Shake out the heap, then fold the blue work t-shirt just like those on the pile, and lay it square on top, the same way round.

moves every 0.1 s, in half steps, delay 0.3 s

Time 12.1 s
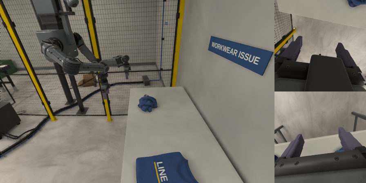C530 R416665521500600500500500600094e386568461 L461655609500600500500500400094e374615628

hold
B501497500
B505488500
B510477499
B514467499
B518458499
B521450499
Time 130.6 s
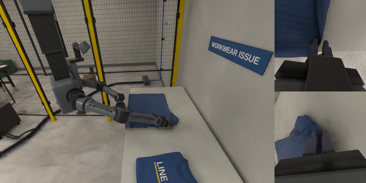C530 R568725476555568549500559419016e465642420 L469726477534586461500459409016e395659558

R487448487500500502503 L504454494496500500503e508478505
R489436489 L506442500e510472505
R487436489500500500504 L506442500500500500504e510472503
R483438489 L504444498e510472499
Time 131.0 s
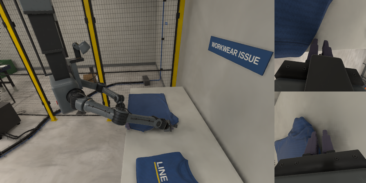C530 R566721470555568549499559419016e462638413 L469722471534582453500450413016e396658558

R485442489 L502448498e508474499
R492464495 L502468498
L500490500
hold
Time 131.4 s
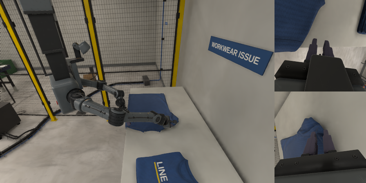C530 R563707468555568549499559419020e459631405 L470709471534581453500450413020e398652559

hold
R500500500
hold
hold
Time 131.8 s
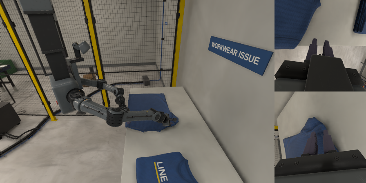C530 R562704467555568549499559419020e458631404 L470707471534581453500450413020e398651559

hold
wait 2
R502498498 L502502498
hold
L500500500
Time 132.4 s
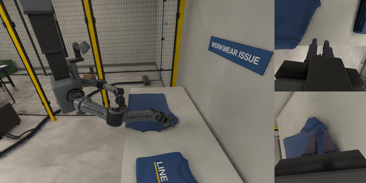C530 R562704467555568549499559419020e458631404 L470707471534581453500450413020e398651559

hold
hold
B501501500
B504505500
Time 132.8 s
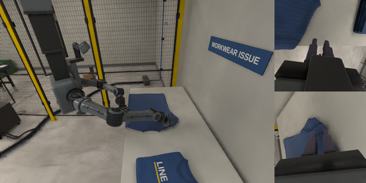C530 R562703467555568549499559419020e458631404 L471707471534581453500450413020e398651559

B510514500
B517524501
B523533501
B528540501
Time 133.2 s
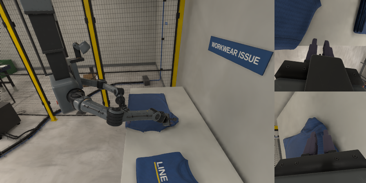C530 R562703469555568549499559419020e458631407 L471707473534581453500450414020e398651562

B533545501
B536549502
R502500504 B537551502
L500500502 B536551501
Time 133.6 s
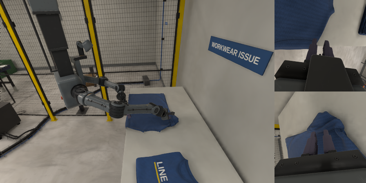C530 R563704492555568549500559419020e459631429 L471707495534581453500450413020e398651583

B534548501
B531544501
B527538501
B522530501
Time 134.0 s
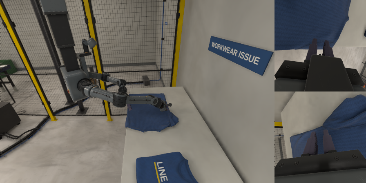C530 R564704522555568549500559419020e460631457 L472707525534582453500450413020e398651611

B516522501
B509513500
B503504498
B500499489
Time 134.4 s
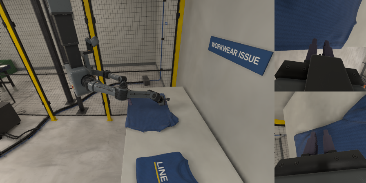C530 R564704540554568550500559419020e461631475 L472707543534581453501450413020e398651629

B499499476
B500500461
B500500449
B500500440
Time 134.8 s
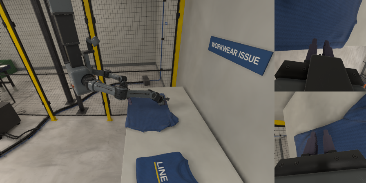C530 R563703532556568547497559419020e457631472 L472707538533581452497450414020e401651628

B500500434
B500501430
B500501429
B500500432
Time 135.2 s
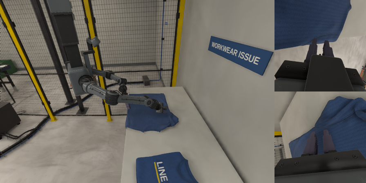C530 R554703493564568537483559421020e439631453 L465707516524581447482450415020e411651617

B500500438
B500500448
B500500459
B500500471
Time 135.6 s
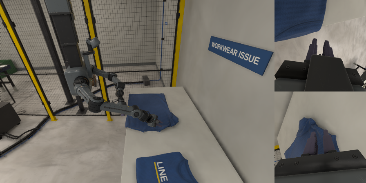C530 R534704451570568522467559426020e414631436 L452707492512581443465450421020e421651602

B500500485
hold
hold
hold
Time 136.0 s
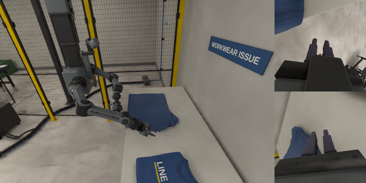C530 R522704433572568516460559430020e401631430 L444707482506581442457450425020e424651594

hold
hold
hold
hold
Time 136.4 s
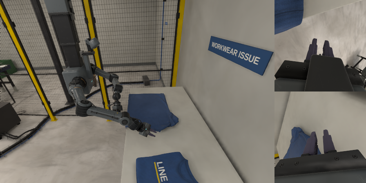C530 R523704434572568516460559430020e401631430 L445707482507581442457450425020e424651594

R468498507494490495503 L497500534509506489503
R435498511487478489505 L493498567516512481505
R419500513487474489500 L492498577520512476500
R421498514487474489508 L492500577520512476508
R427494512487474487500 L496498577520512476500e517476537
